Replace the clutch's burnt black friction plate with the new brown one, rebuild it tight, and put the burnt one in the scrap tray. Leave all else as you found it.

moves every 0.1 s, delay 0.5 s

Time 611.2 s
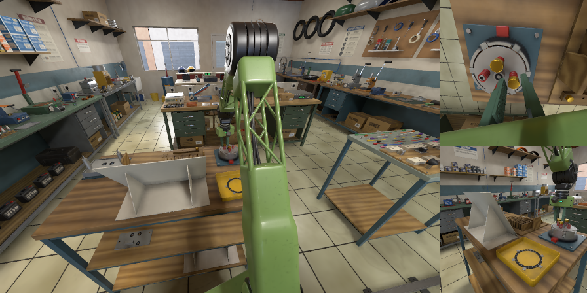C532 R509631460500600500419500442028e522495372 E478532

R500500500500459500500
R500500500500458500500
R500500500500458500500
R500500500500459500500
R500500500500459500500
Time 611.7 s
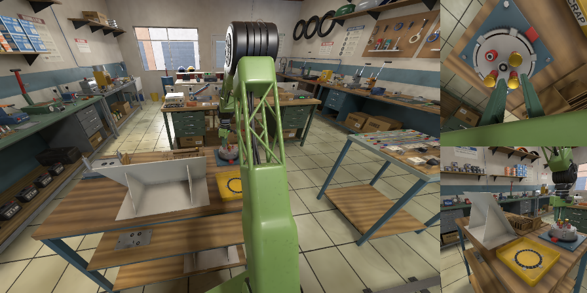C532 R509631460500600500483500401028e522495371 E478532

R500500500500459500500
R500500500500459500500
R500500500500459500500
R500500500500459500500
R500500500500459500500
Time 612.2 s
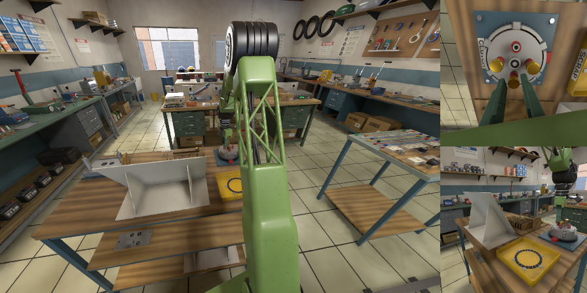C531 R509631460500600500557500418028e522495371 E478532

R500500500500459500500
R500500500500459500500
R500500500500459500500
R500500500500459500500
R500500500500459500500
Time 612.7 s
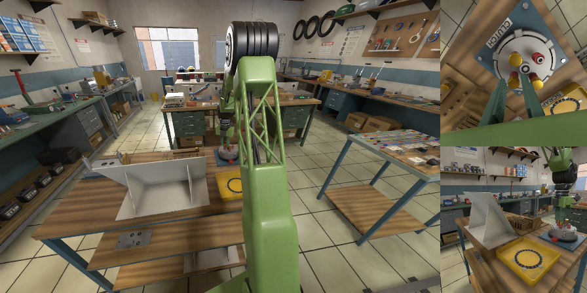C531 R509631460500600500598500482028e522495371 E478532

R500500500500459500500
R500500500500459500500
R500500500500459500500
R500500500500459500500
R500500500500459500500
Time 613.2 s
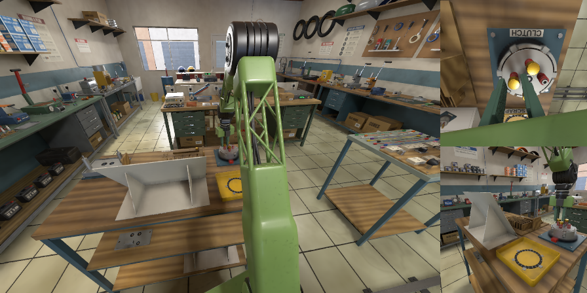C531 R509631460499600500583500556028e522495371 E478532

R500500500501459500500
R500500500501459500500
R500500500500459500500
R500500500500458500500
R500500500500458500500
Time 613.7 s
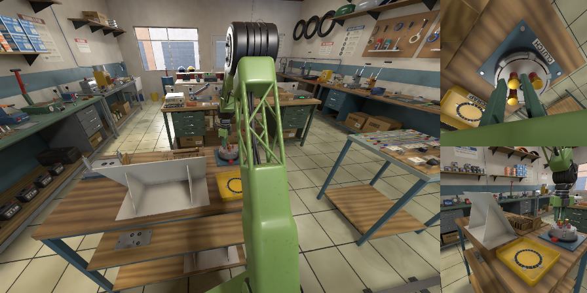C532 R509631460500600500520501598028e522495371 E478532

R500500500500459500500
R500500500500459500500
R500500500500459500500
R500500500500459500500
R500500500500462500500
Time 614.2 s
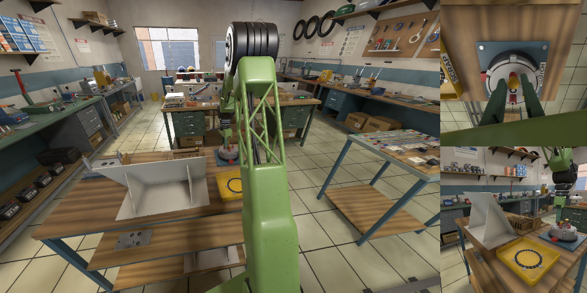C532 R509631460500600500445500584028e522495371 E478532

R500500500500476500500
hold
hold
hold
hold
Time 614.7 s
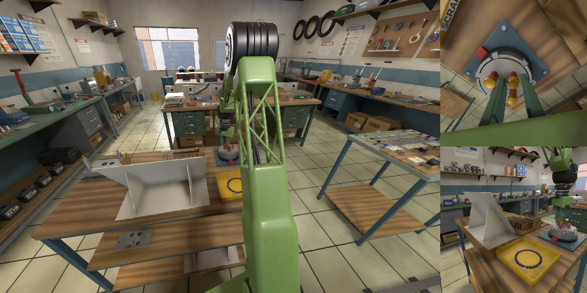C531 R509631460500600499402500522028e522495372 E478532

hold
hold
R500501500
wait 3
R500500500500500500472
hold
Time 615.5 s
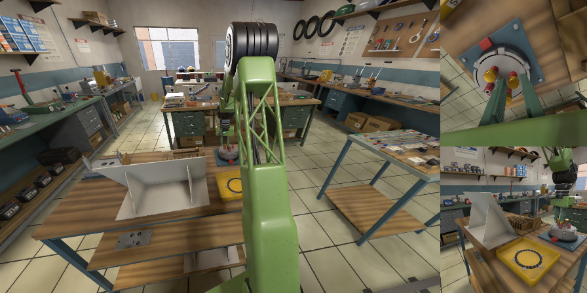C531 R509631460500600500400500508028e522495372 E478532

hold
hold
R500500500500509500500
R500500500500526500500
R500500500500537500500
R500500500500540499500
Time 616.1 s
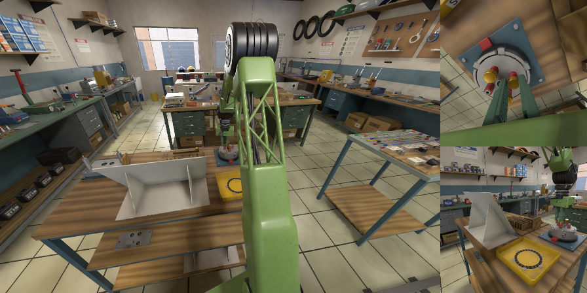C531 R509631460500600500400500508020e522495372 E478532

R500500500500541499500
R500500500500541500500
R500500500500541500500
R500500500500542500500
R500500500500542500500
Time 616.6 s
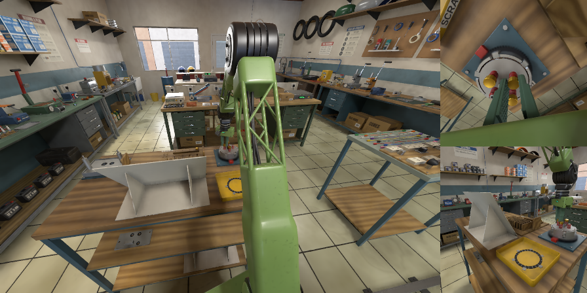C531 R509631460500600500412500547020e522495372 E478532

R500500500500541500500
R500500500500541500500
R500500500500541500500
R500500500500541500500
R500500500499541500500
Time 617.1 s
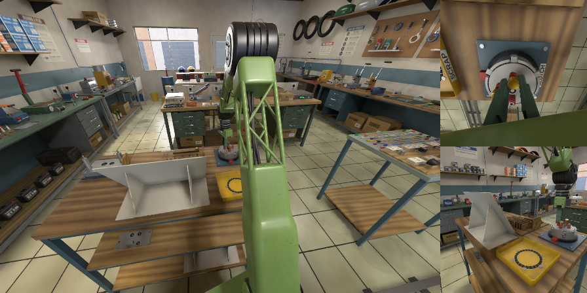C531 R509631460500600500470500596020e522495371 E478532

R500500500500541500500
R500500500500541500500
R500500500500541500500
R500500500500542500500
R500500500500542500500
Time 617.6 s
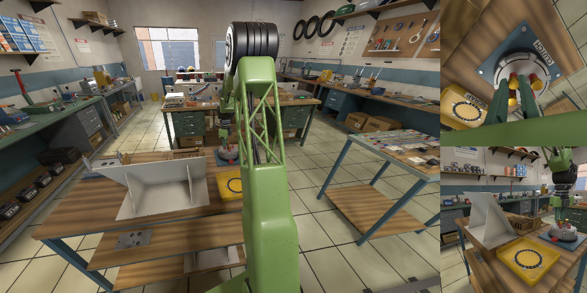C531 R509631460500600500546500589020e522495372 E478532

R500500500500541501500
R500500500500541501500
R500500500500541500500
R500500500500541500500
R500500500500540500500
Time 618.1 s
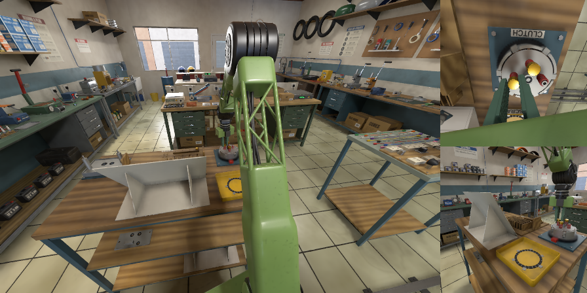C531 R509631460500600500595500531020e522495371 E478532

R500500500500540500500
R500500500500540500500
R500500500500541501500
R500500500500541500500
R500500500500541500500
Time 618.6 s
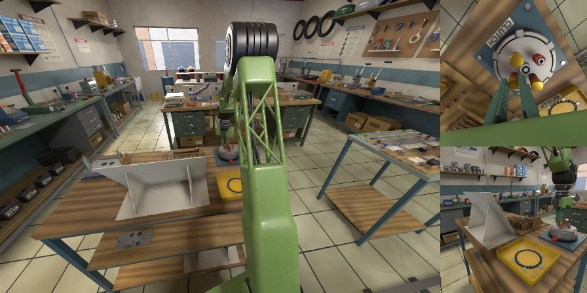C531 R509631460500600500590500456020e522495372 E478532

R500500500500541500500
R500500500501541500500
R500500500500541500500
R500500500500541500500
R500500500500541500500
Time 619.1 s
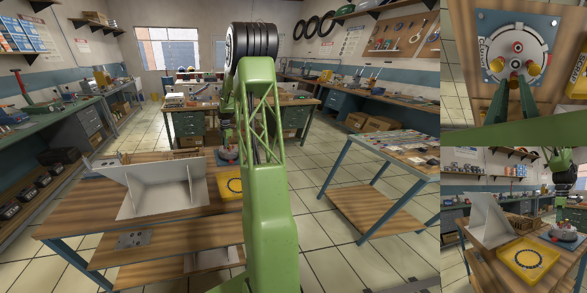C531 R509631460500600500534500406020e522495372 E478532

R500500500501541500500
R500500500500541500500
R500500500500542500500
R500500500500540500500
R500500500500525500500
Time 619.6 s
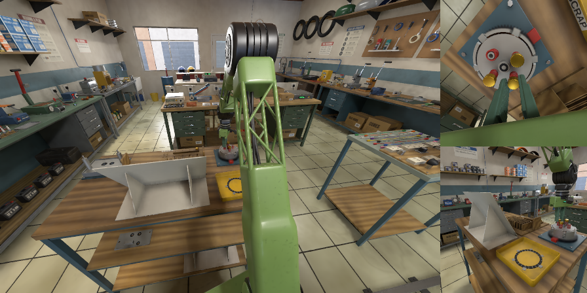C532 R509631460500600500459500409020e522495372 E478532

R500500500500509500500
hold
hold
R500500500500500500510
R500500500500500500508
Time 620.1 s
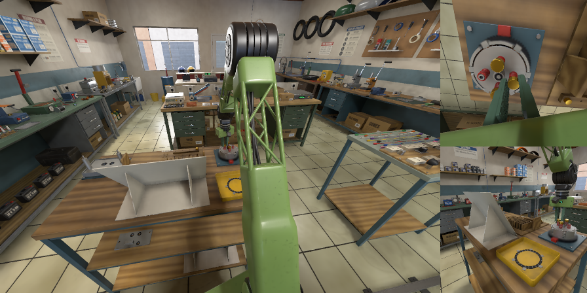C531 R509631460500600500408500460020e522495372 E478532

hold
hold
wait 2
R500500500500493500500
R500500500500476500500
R500500500500464500500
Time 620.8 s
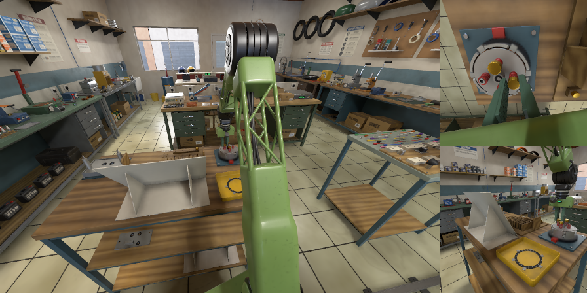C531 R509631460500600500407500464027e522495372 E478532

R500500500500460500500
R500500500500459500500
R500500500500459500500
R500500500500459500500
R500500500500459500500
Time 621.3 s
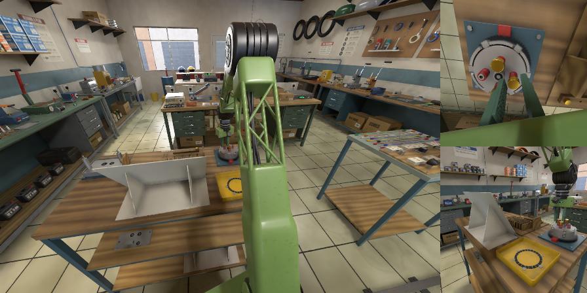C531 R509631460500600500422500437028e522495372 E478532

R500500500500460500500
R500500500500460500500
R500500500500459500500
R500500500500459500500
R500500500500459500500
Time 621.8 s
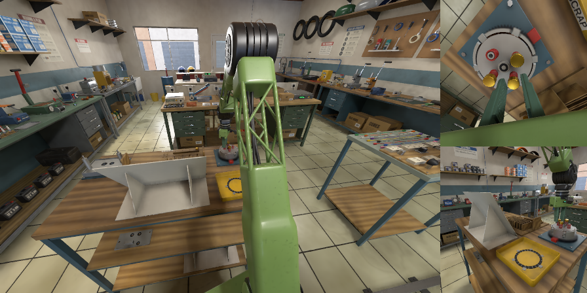C531 R509631460500600500488500401028e522495372 E478532

R500500500500459500500
R500500500500459500500
R500500500500460500500
R500500500500466500500
R500500500500481500500
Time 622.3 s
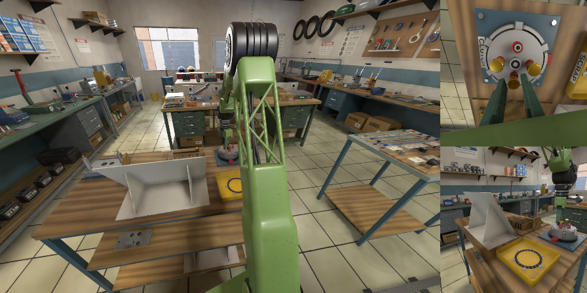C531 R509631460500600500561500421028e522495372 E478532

hold
hold
R500500500500501500472
hold
hold
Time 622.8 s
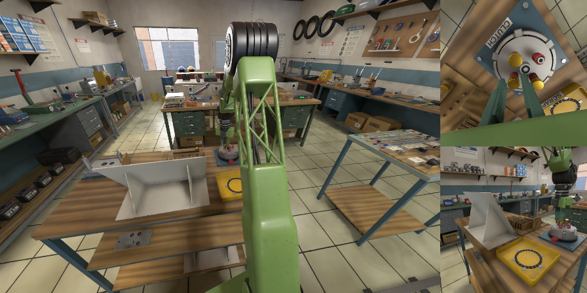C531 R509631460500600500596500471028e522495372 E478532

hold
R500499500500501500500
R500499500500513500500
R500500500500530500500
R500500500500539500500
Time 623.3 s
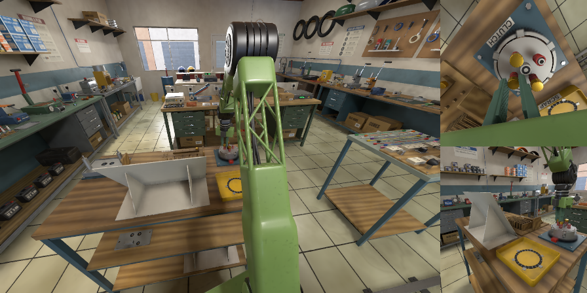C531 R509631460500600500596500471020e522495372 E478532

R500500500500541500500
R500499500500541500500
R500500500500540500500
R500500500500540500500
R500500500500541500500
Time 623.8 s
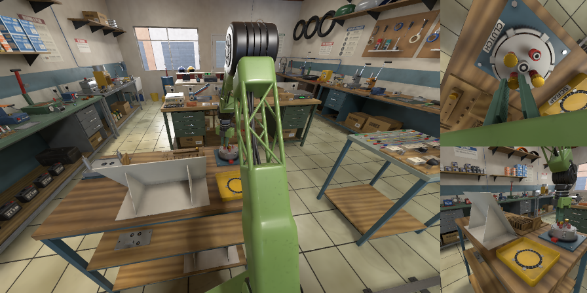C531 R509631460500600500579500438019e522495372 E478532

R500499500500541500500
R500499500500541500500
R500500500500541500500
R500500500500541500500
R500500500500541500500
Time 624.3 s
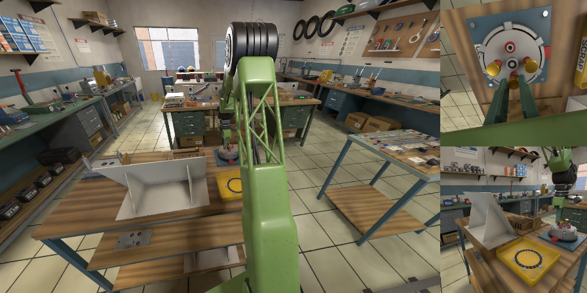C531 R509631460500600500514500401019e522495372 E478532

R500500500500541500500
R500500500500541500500
R500500500500541500500
R500500500500529500500
R500500500500513500500
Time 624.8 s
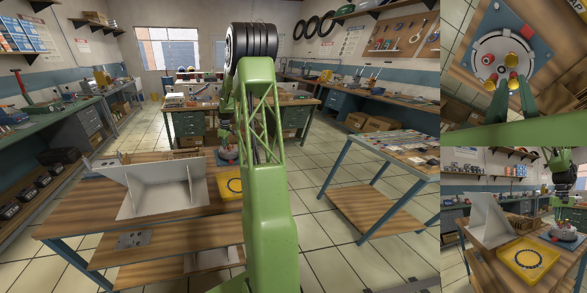C532 R509631460500600500441500419020e522495372 E478532

hold
hold
R500500500500500500510
R500500500500500500508
hold
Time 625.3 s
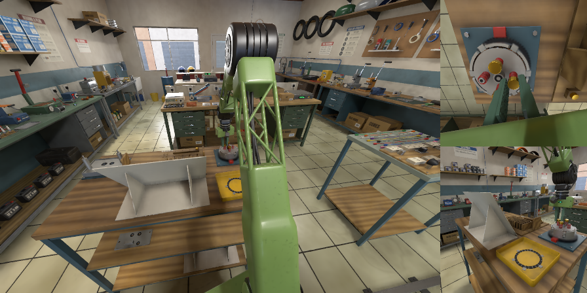C531 R509631460500600500407500463020e522495372 E478532

hold
R500497500
R500488500
R498479501500495500500
R492477502500482500500
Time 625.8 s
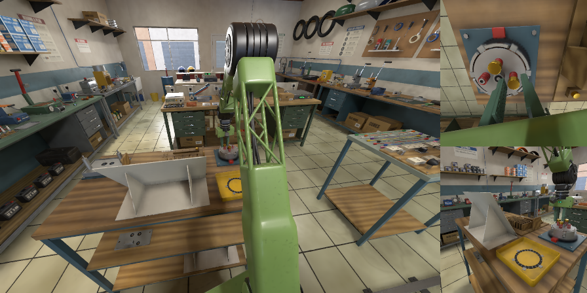C531 R509631460500600500407500463028e522495372 E478532

R485481504500469500500
R479486507500463500500
R476490508500462500500
R474494509500462500500
R473496509500462501500
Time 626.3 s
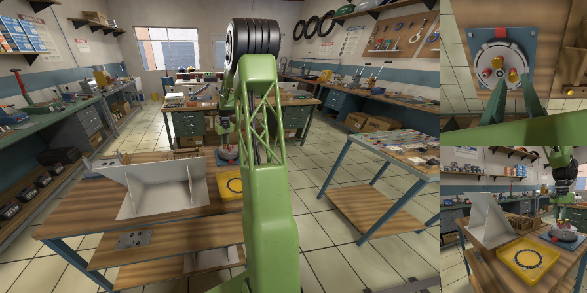C531 R507624461500600500412500453028e521493369 E478532

R472498509500461500500
R473498508500461500500
R472499509500462500500
R474500509500462500500
R473502509500461500500
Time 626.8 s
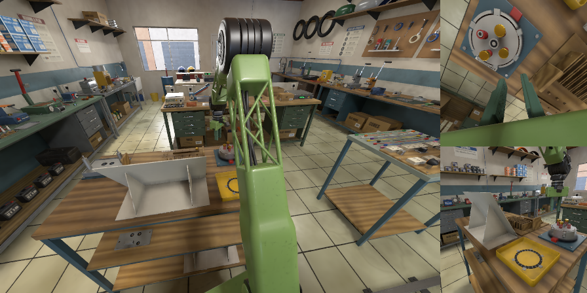C531 R494619465500600500464500407028e515494369 E478532

R473503508500462500500
R473505509500462501500
R474508509500461501500
R476511509500462500500
R477515507500462500500
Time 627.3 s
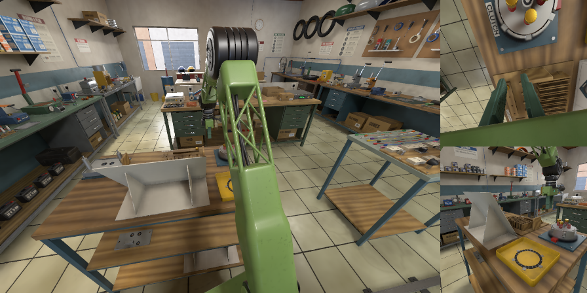C531 R480619469501600500536500407028e507498373 E478532

R479519506500462500500
R483522505500462500500
R486525504500461500500
R490526504500461500500
R493526502500462501500
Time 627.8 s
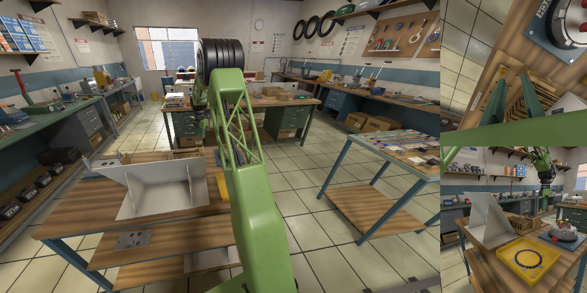C531 R466624474500600500589500454028e499504379 E478532

R496526502500465501500
R498521501500473500500
R499514500501482500500
R500507500500491500500
R500502500500498500500
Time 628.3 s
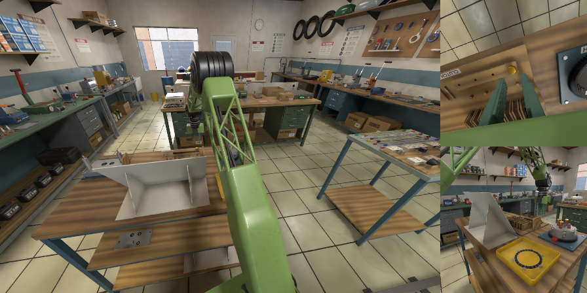C531 R459637476500600500597500524028e494511385 E478532

R500500500
hold
hold
R500507500
R500512499
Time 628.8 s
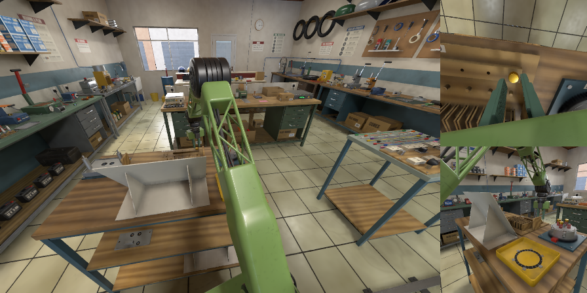C532 R458644476500600500586500552028e492514388 E478532

R500513500
R500508500
R500505500
hold
hold
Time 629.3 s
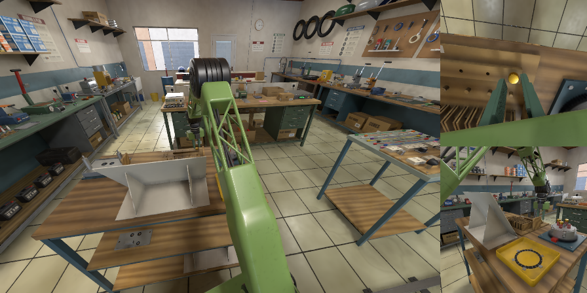C532 R458646476500600500586500551028e492515389 E478532

hold
R500500500500500500472
hold
hold
hold
hold
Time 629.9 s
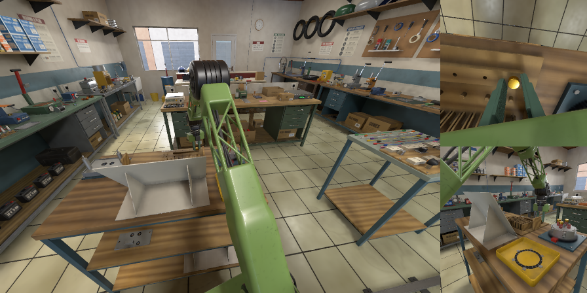C531 R458649476500600500586500551028e492516390 E478532

hold
R500493500500498500500
R501483500500495500500
R503472499500487500500
R505464499500476500500
R508462498500470500500
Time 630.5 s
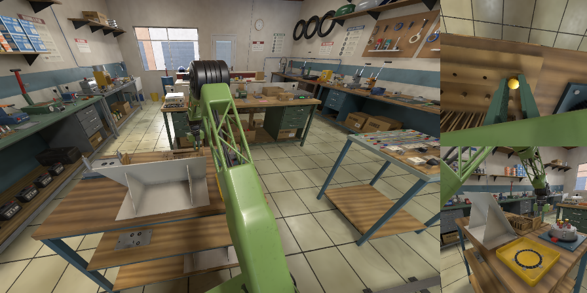C531 R458649476500600500586500551020e492516390 E478532

R513464497500469500500
R518468496500469500500
R523472495500469500500
R527477494500469499500
R532482493500469499500
